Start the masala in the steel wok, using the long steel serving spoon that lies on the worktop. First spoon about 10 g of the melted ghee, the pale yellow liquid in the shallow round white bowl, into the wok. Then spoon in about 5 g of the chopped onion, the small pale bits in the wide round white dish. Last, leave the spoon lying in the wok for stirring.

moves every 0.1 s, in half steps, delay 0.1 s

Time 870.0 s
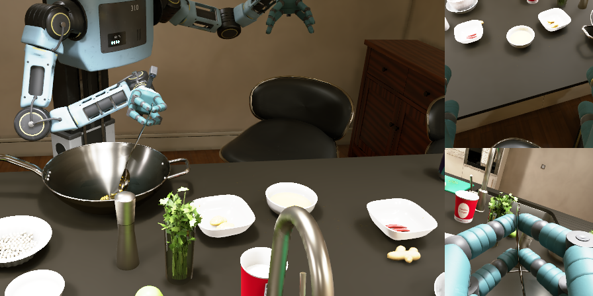C525 R460608519523501403408467478000t518493630i519505630m481506631r481494630e378630548 L556570623498555416401508508112t519566631i519434631m481434631r481566631e509586706

hold
hold
hold
hold
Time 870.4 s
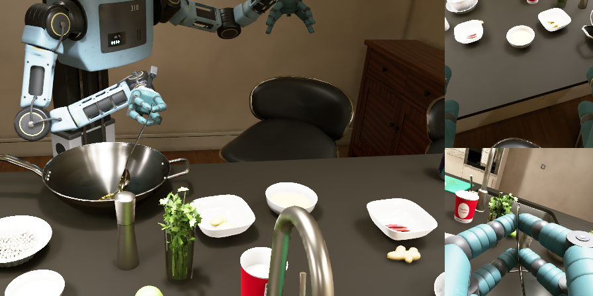C525 R460608519523501403408467478000t518493630i519505630m481506631r481494630e378630548 L556570623498555416401508508112t519566631i519434631m481434631r481566631e509586706

hold
hold
hold
hold
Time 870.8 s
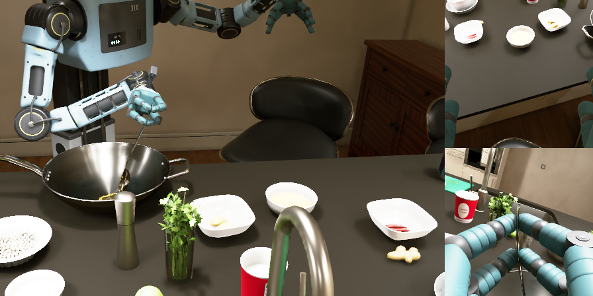C525 R460608519523501403408467478000t518493630i519505630m481506631r481494630e378630548 L556570623498555416401508508112t519566631i519434631m481434631r481566631e509586706

hold
hold
Rt500517491i500473481r500529481
hold
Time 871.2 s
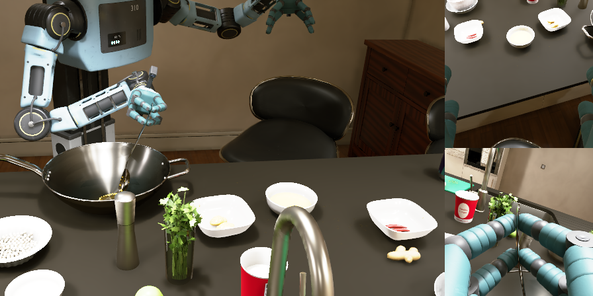C525 R460608519523501403408467478000t518493630i519505630m481506631r481494630e378630548 L556570623498555416401508508112t519566631i519434631m481434631r481566631e509586706

R497500501
R505500503499500506500
R520502505496500514500
R543504510493498526500
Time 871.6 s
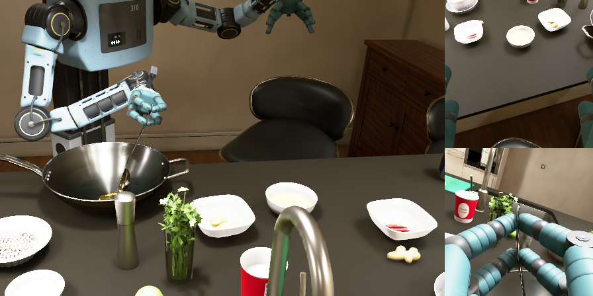C525 R460608519523501403409466478000t518493630i519505630m481506631r481494630e379630548 L556570623498555416401508508112t519566631i519434631m481434631r481566631e509586706

R565510516491496541500
R591522524488494558500e584502511
R611534532485490572500e598498515
R629548542478486583500e604492518
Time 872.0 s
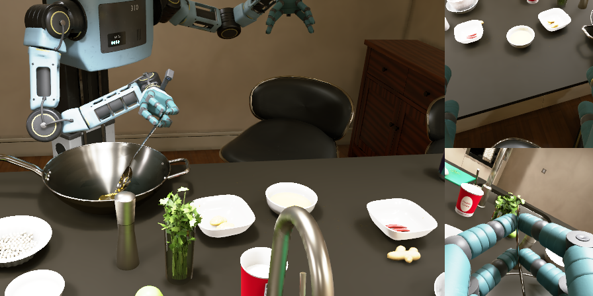C525 R472611522524502403420444479000t518493630i519505630m481506631r481494630e391631550 L556570623498555416401508508112t519566631i519434631m481434631r481566631e509586706

R636558549474480590500e602488521
R635560558474472587500e592484522
R630556564473466580500e578482521
R622546569476458567500e565482516
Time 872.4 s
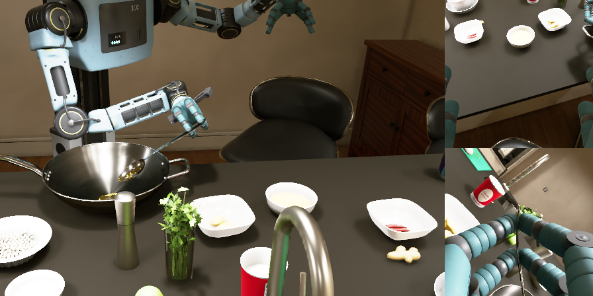C525 R494620529533503405456412482000t518493630i519505630m481506631r481494630e407629553 L556570623498555416401508508112t519566631i519434631m481434631r481566631e509586706

R617536573477452554500e556482512
R613526572482446541500e546482504
R610522573487444529500e539480500
R605520570491442518500e532480493
